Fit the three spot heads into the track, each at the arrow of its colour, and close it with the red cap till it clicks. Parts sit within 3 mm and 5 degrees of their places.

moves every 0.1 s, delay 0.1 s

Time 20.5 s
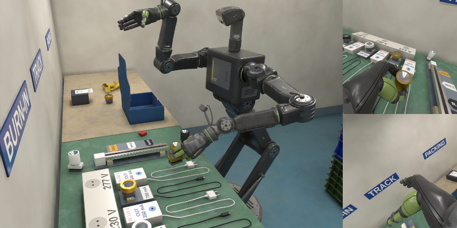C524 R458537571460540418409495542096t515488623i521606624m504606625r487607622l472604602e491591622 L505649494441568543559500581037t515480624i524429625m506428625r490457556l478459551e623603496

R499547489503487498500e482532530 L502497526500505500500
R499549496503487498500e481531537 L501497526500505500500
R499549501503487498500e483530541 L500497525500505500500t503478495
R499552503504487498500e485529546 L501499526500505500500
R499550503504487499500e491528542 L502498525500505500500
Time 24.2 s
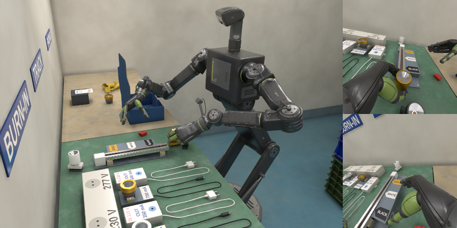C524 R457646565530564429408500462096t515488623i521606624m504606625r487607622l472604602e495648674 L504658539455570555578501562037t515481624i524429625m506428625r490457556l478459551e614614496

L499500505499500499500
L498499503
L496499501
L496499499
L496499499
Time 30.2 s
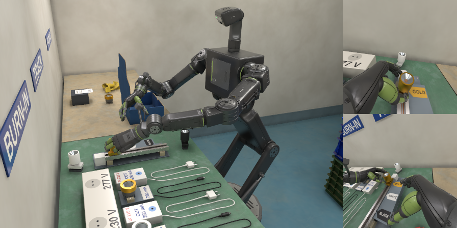C524 R457640565530563429408500462096t515488623i521606624m504606625r487607622l472604602e493646673 L441653515455571554578502562055t515488624i524418626m507418626r490459566l479461560e557613511

R502462500 L515477484
R501467500 L513480487
R501474501 L510484490
R501482501 L507489494
R501490501 L504493498
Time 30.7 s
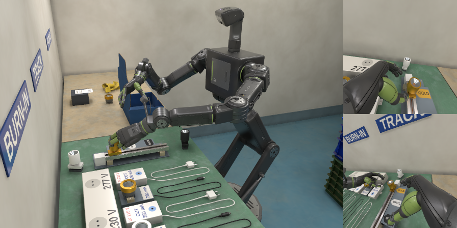C524 R457623565529564429407500462096t515488623i521606624m504606625r487607622l472604602e487638669 L447643506455571554578502562055t515488624i524418626m507418626r490459566l479461560e564608505

hold
hold
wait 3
R502500501
hold
hold
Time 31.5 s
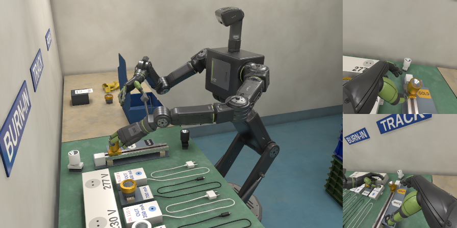C524 R458622565529564429408500462096t515488623i521606624m504606625r487607622l472604602e487637668 L448642506455571555578502562055t515488624i524418626m507418626r490459566l479461560e565608505

hold
B502503503
B506512512
B512525524
B517537536
B521546545
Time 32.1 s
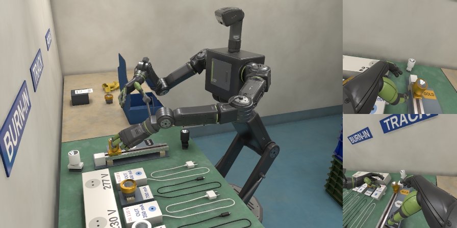C524 R459622557532563429409500459096t515488623i521606624m504606625r487607622l472604602e485637658 L452642497453571552576502565055t515488624i524418626m507418626r490459566l479461560e569608498

B524551550
B525553551
B523551549
B521546545
B517537536
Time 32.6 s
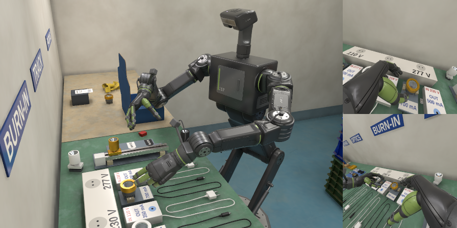C524 R480622496546564438419500441096t515488623i521606624m504606625r487607622l472604602e484637600 L485643437443571542561502579055t515488624i524418626m507418626r490459566l479461560e602607462

B512525525
B506513513
hold
hold
hold
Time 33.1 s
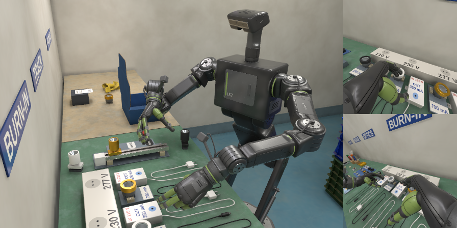C524 R490622480550564441423500436096t515488623i521606624m504606625r487607622l472604602e486638588 L498643420441571539556502583055t515488624i524418626m507418626r490459566l479461560e610607455

hold
hold
hold
hold
hold
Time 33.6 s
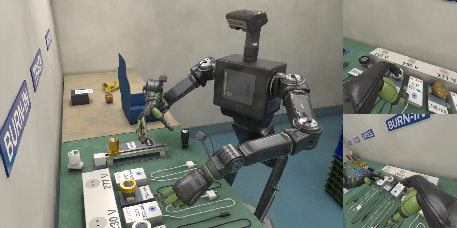C524 R489622480549564441423500436096t515488623i521606624m504606625r487607622l472604602e486637587 L498643421441571539556502583055t515488624i524418626m507418626r490459566l479461560e610608455

hold
hold
hold
Ri501500500r500489501l500498501
Ri502500500m501500500r500458494l502476507
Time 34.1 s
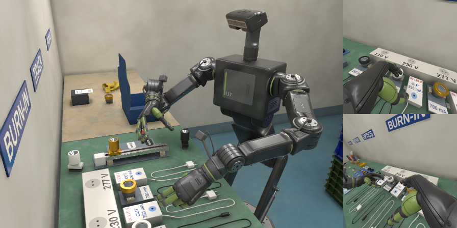C524 R489622480549564441423500436096t515488623i521606624m504606625r487606622l472604602e486637587 L498642421441571539556502583055t515488624i524418626m507418626r490459566l479461560e610608455

Rm502500500r502436467l506446496
Ri502500500m502500500r503448447l507438468
Rr502475456l504462454
Rl502488463
Rl500501483
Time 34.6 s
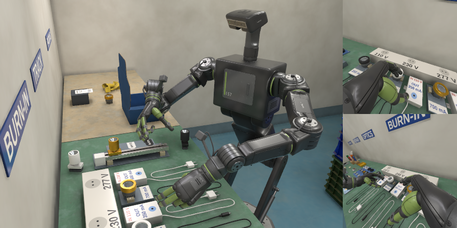C524 R489622480549564441423500436096t515488623i524605624m506606625r490539572l478538570e486637587 L498642421441571539556502583055t515488624i524418626m507418626r490459566l479461560e610608455

Rt500501500i500499500m500499500r500501495l501500494
R493501505500501500500t500512501i500485501m500488500
R481504512500503500500i500485501
R468508520500507500500t500514501i500487500m500488500
R460510524500511500500t500505500i500496500
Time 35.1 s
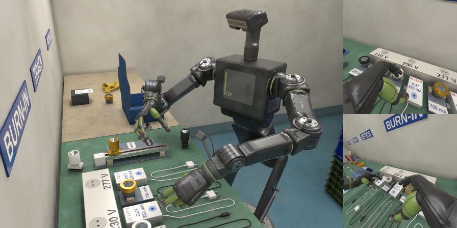C524 R485623482548564440422500438083t515497624i524593626m506597625r490540567l479539560e486638590 L498642421441571539556502583055t515488624i524418626m507418626r490459566l479461560e610608455

R457511526500514500500t500506500i500497500m500495500
R456511526500515501500m500495500
R456511526500515501500t500506500i500497500m500498500
R456512526501515500500t500515500i499492500m500494500r500500497l500500498
R457512526501515500500t500501500i500501500m500499500r500500499l500501500
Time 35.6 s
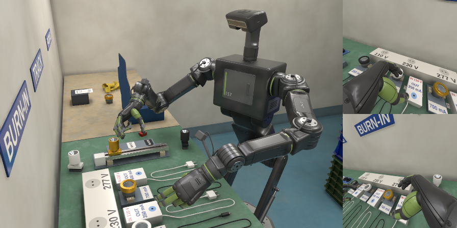C524 R458630497530564429408500462065t515507624i524587625m506589625r490540566l479539559e485640605 L498642421441571539556502583055t515488624i524418626m507418626r490459566l479461560e610608455

R457511525500515501500t500497500i500502500l500500501
R457512525500515500500r500500501l500500501e500500513
R457512525500515500500t500496500e499499511
R457511525501515501500
R457511525501515500500
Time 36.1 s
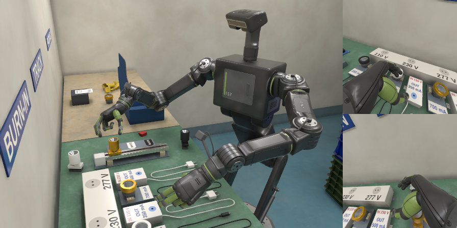C524 R433637510508564424401500489065t515507624i524587625m506587625r490540566l479539559e485641612 L497642421441571539556502583055t515488624i524418626m507418626r490459566l479461560e610608455

R458511524500515500500
R458513524500516500500
R459514520500514500500
R462514516501512500500
R471513508501508501500
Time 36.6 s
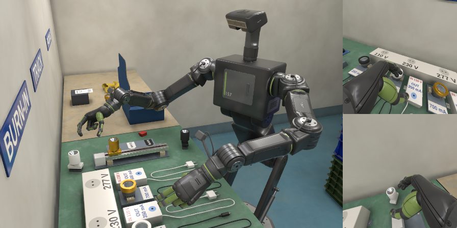C524 R408645522488565425401501516066t515506624i524587625m506587625r490540566l478539559e484640610 L497642421441571539556502583055t515488624i524418626m507418626r490459566l479461560e610608455

R483512498500504501500
R493509495
R499502497
hold
hold
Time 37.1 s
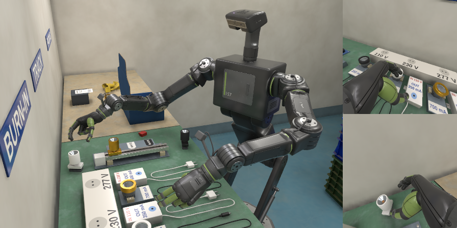C524 R401650522484565426402500522066t515506624i524587625m506587625r490540566l478539559e484640607 L497642421441571539556502583055t515488624i524418626m507418626r490459566l479461560e610608455

hold
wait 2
R502498499
hold
hold
R501499499t500501500i500499500m500499500
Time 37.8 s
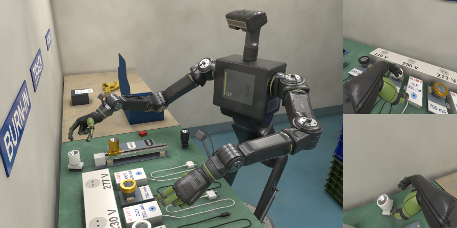C524 R401650522483565426402500522066t515506624i524587625m506587625r490540566l478539559e484640606 L497642421441571539556502583055t515488624i524418626m507418626r490459566l479461560e610608455

R501506492t500505500i500498500m500498500
R501515484501500500500t501517499i500492500m500492499r500501498l500500498
R500520478502500499500t500507500i500497500m500496500r500501500l501500500
R499520476t501518497i499490499m500490498r500501498l501500498
R498520477501500500500t499492500i500502500m500502500r500500501l500500501
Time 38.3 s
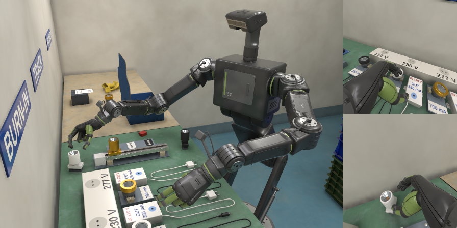C524 R400658512484567427402500521047t516519624i523581625m506581625r490541565l479539559e485640597 L497642421441571539556502583055t515488624i524418626m507418626r490459566l479461560e610608455

R498520479l500500501
R498515484
R499510489r500500501
R500504495
hold
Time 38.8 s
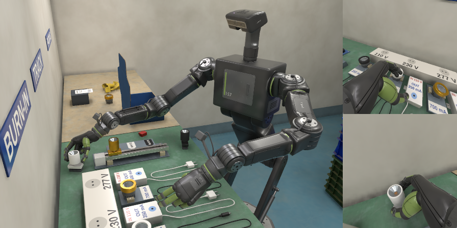C524 R399666504484567427402500521058t514510624i524583625m506584625r490540566l479539559e486638588 L497642421441571539556502583055t515488624i524418626m507418626r490459566l479461560e610608455

R501498501
hold
Rt501507500i500494500m500495500
Rt501513500i500488500m500488500
Rt500513500i500488500
Rt500501500i500499500m500499500
Rt500505499i500499499m500499499r500500499l500500499
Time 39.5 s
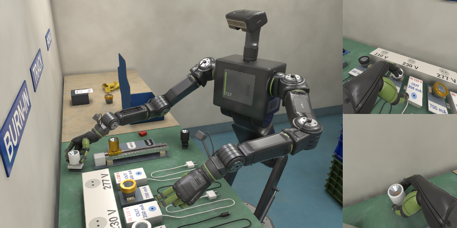C524 R399666504484567427402500521040t515519624i524574626m506575625r490540566l479539560e487638587 L497642421441571539556502583055t515488624i524418626m507418626r490459566l479461560e610608455

Rt501514497i499495498m500495498r500500497l500500497
Rt501521495i499490498m500491498l501500497
Rm500491498r500500497
Rt502519496i499489499m500489498r500500497l501501498
Rt502519496l501500498
Rr500500497l500500498
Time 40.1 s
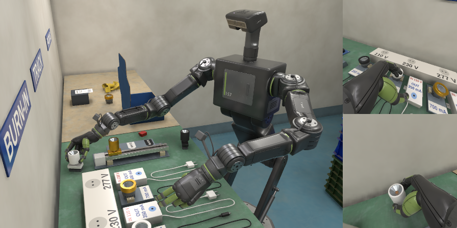C524 R399666504484567427402500521038t515521624i523573625m506575625r490540562l479540556e487638587 L497642421441571539556502583055t515488624i524418626m507418626r490459566l479461560e610608455

Rt502520495r500500497l500500498
hold
R501491501i499491498m500491497r500501497l500501498
R501478501e494492502
R501466501
R501460501r499501499l500501499
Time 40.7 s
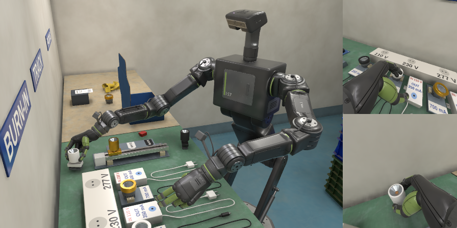C524 R399660504484567428402500522038t515521624i523572625m506574625r490541557l479540552e485636589 L497642421441571539556502583055t515488624i524418626m507418626r490459566l479461560e610608455

R501463501
R501471500
R502483500r500501499l500501499
hold
R501497501
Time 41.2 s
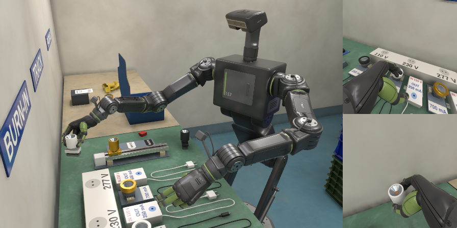C524 R399646504484567428402500522038t515521624i523572625m506574625r490542556l478542551e483633589 L497642421441571539556502583055t515488624i524418626m507418626r490459566l479461560e610608455

hold
hold
B496501498
R501498501 B485503490
B470507481
B456510473
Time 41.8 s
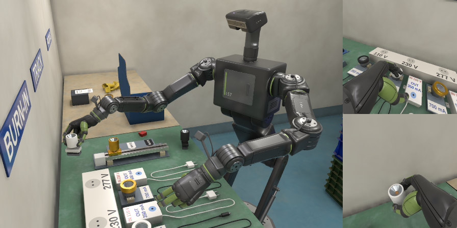C524 R400647509483567428403501523038t515521624i523573625m506574625r490542556l478542551e489633596 L497644424442571540558501581055t515488624i524418626m507418626r490459566l479461560e612607458

B449512468
B449512468
B454510471
B465507479
B480504487
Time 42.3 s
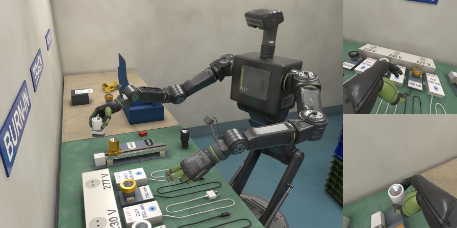C524 R418644545475567430406500533037t515521624i523572625m506574625r490542556l478542551e510633617 L506641450446571545566503575055t515488624i524418626m507418626r490459566l479461560e620607468

hold
hold
hold
hold
hold
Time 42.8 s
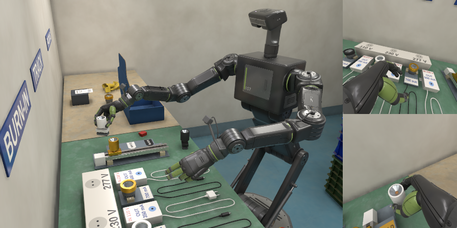C524 R419647549474567431407501536037t515521624i523573625m506574625r490542556l478542551e515632621 L504643453448571547568501573055t515488624i524418626m507418626r490459566l479461560e621608471

hold
hold
hold
hold
hold
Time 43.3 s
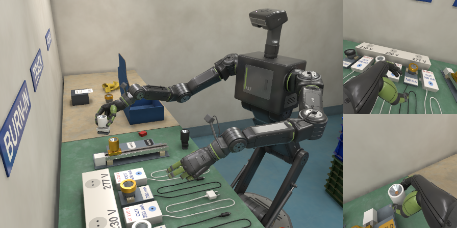C524 R420646551474567431407500536037t515521624i523573625m506574625r490542556l478542551e515632622 L506642454447571547568502573055t515488624i524418626m507418626r490459566l479461560e622608471

R516498500500499500500 L502499506
R532498498500497500500 L502499512
R543499496500494500500 L502500517501500501500
R548500495499491500500 L501501519
R552501494499489500500 L500502522502499501500
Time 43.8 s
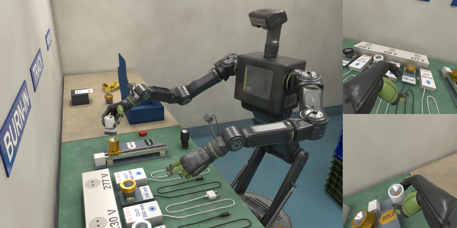C524 R431646549477567430405500531037t515521624i523573625m506574625r490542556l478542551e519639627 L505643458447570547568502573055t515488624i524418626m507418626r490459566l479461560e623607470

R552500495500489500500 L500502524502499502500
R552500494500489500500e510512520 L500502525
R552500494500489500500e510510519 L501502525502500501500
R552500494500489500500e511510516 L500502525502500501500
R552500494499489500500e511509514 L500503525502500501500
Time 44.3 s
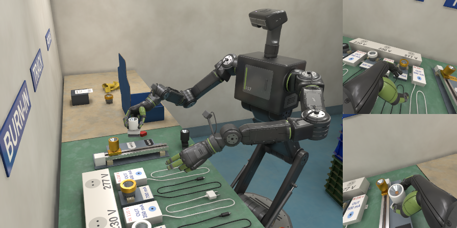C524 R463647545492567426401500510037t515521624i523573625m506574625r490542556l478542551e527649640 L505645472444567549567501574055t515488624i524418626m507418626r490459566l479461560e625608470

R552501493499489500500 L500502525502500502500
R553502493500489500500 L501502523
R552503494500489499500 L501502520501499501500
R551504494500489499500 L500501518502499501500
R546509495500491500500 L500501516
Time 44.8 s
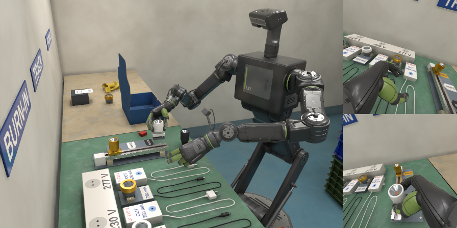C524 R492649542507566425400500490037t515521624i523573625m506574625r490542556l478542551e534654646 L504646484442564550566501575055t515488624i524418626m507418626r490459566l479461560e624612471

R539514496500494500500 L500500513
R524517498 L501500511
R509516500e508505506 L501501508
R502510501e502501505
hold
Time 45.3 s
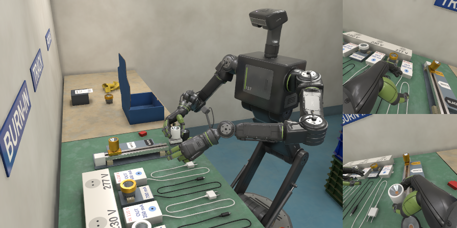C524 R506657540513566426401500483037t515521624i523573625m506574625r490542556l478542551e540658649 L504647490442564551566500575055t515488624i524418626m507418626r490459566l479461560e624614471

L501498501
hold
hold
hold
L501499500
hold
L501499500
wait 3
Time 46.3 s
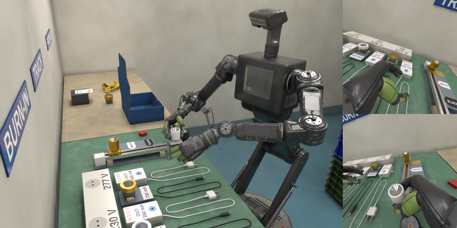C524 R506657540513566426401500483037t515521624i523573625m506574625r490542556l478542551e539658649 L504647489442564551566500575055t515488624i524418626m507418626r490459566l479461560e624614471

R499500502500499501500
R498500504
R497500505501500501500
R497499503
R497499500
R496499499
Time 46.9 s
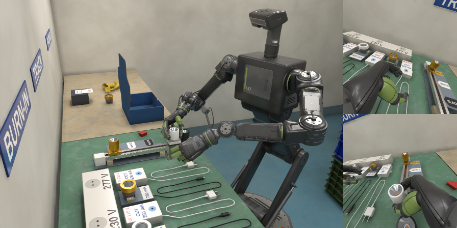C524 R504658542513567427402499482037t515521624i523573625m506574625r490542556l478542551e539658650 L504647489442564551566500575055t515488624i524418626m507418626r490459566l479461560e624614471

R496499499
R496498499
R496498499
R501499501
hold
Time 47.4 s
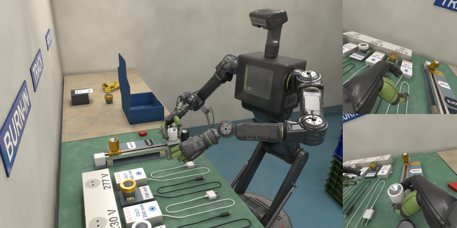C524 R502658541513567427402500482038t517520624i523572625m506573625r490542556l478542551e538657649 L504647489442564551566500575055t515488624i524418626m507418626r490459566l479461560e624614471

hold
hold
hold
hold
R504499502500500501500
R507499503
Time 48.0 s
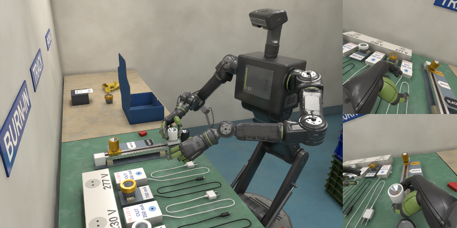C524 R503658541513567427402499482037t517520624i523572625m506573625r490542556l478542551e538657650 L504647489442564551566500575055t515488624i524418626m507418626r490459566l479461560e624614471

hold
R503498501
hold
hold
Rt500520496i500490498r500501500
